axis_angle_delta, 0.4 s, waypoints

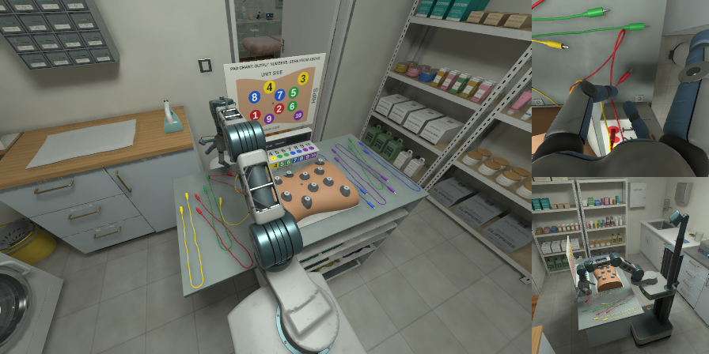R 714 29 978, 1 0 -100, 68 -73 0, 19, tips 0 -19 158, 124 0 138, 0 19 157, -124 0 138. Base. Camera 15 132 1570, 65 -27 -71, -38 -93 0

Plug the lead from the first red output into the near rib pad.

position: 0.0 0.0 -0.7; rotation: -0.21 -0.46 0.86 0.2; gripper: 2.0; index: 0.0 0.0 0.0; middle: 0.0 0.0 0.0; ring: 0.0 0.0 0.0
